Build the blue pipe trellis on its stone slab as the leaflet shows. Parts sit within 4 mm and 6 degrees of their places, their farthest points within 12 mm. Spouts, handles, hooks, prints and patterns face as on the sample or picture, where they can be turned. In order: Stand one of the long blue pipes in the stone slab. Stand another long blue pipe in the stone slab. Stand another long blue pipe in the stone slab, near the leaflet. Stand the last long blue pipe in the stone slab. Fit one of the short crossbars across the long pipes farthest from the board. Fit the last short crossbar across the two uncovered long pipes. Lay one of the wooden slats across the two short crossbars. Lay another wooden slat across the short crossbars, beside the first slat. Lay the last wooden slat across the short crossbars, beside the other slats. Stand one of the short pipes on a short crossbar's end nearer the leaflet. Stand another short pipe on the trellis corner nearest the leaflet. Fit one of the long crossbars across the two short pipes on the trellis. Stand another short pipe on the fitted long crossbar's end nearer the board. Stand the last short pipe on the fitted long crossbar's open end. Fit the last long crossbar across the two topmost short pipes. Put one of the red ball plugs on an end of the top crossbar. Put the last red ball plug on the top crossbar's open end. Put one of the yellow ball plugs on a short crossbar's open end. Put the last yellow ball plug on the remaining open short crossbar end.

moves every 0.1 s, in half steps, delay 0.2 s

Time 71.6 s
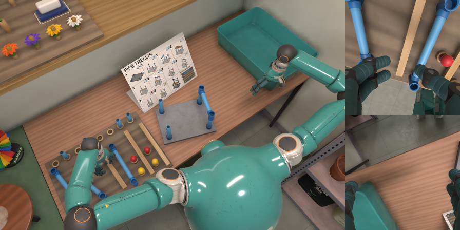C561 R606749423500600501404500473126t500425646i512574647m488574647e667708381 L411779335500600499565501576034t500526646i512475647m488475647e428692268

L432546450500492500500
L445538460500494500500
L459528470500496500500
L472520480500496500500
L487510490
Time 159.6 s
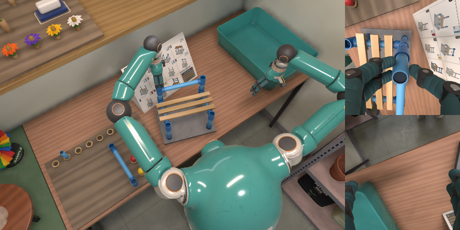C561 R606749423500600501404500473126t500425646i512574647m488574647e667708381 L476740428502600496476504597022t500520645i512481646m488480646e444699365

L502456501
L497452498e516468495
L474472485e492470477
L445500471e460490461
L422518459e440508452
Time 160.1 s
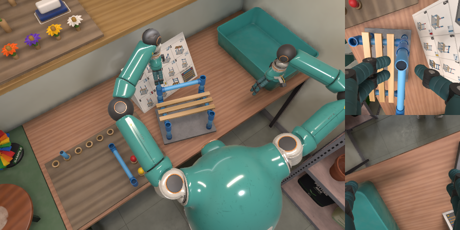C561 R606749423500600501404500473126t500425646i512574647m488574647e667708381 L475730427502600496477504597035t500526645i512475646m488474646e446693363

L412522453e435514445
L408518451e439510438
L410522452
L410520452500500500500
L408520451
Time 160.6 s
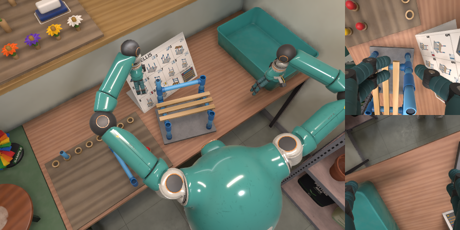C561 R606749423500600501404500473126t500425646i512574647m488574647e667708381 L451736415502600497476504597035t500526645i512475646m488474646e429696347

L408520451
L410520452
L410520452
L408520451
L408518451502500501500
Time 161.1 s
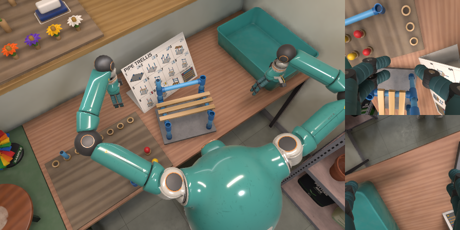C561 R606749423500600501404500473126t500425646i512574647m488574647e667708381 L426741402502600497476503597035t500526645i512475646m488474646e419701331

L408520451
L410520452
L408520451
L408518451
L411518450501500503500e494504469
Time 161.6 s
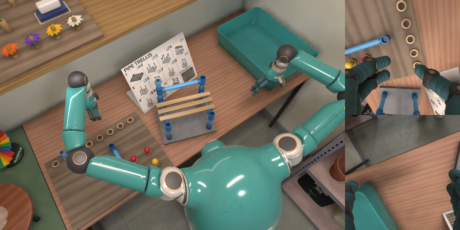C561 R606749423500600501404500473126t500425646i512574647m488574647e667708381 L401746388502600498476502597035t500526645i512475646m488474646e414704318

L411520450e496500475
L410520452
L408518451
L408520451
L410520452
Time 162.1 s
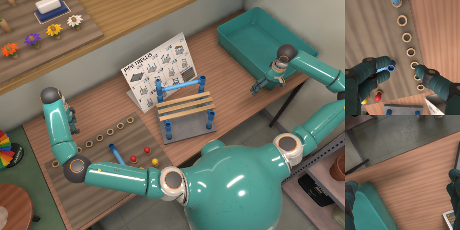C561 R606749423500600501404500473126t500425646i512574647m488574647e667708381 L376751375501600499476501597035t500526645i512475646m488474646e413706312

L412522453501500503500
L417534456
L426550461
L452574475
L476592489501500503500
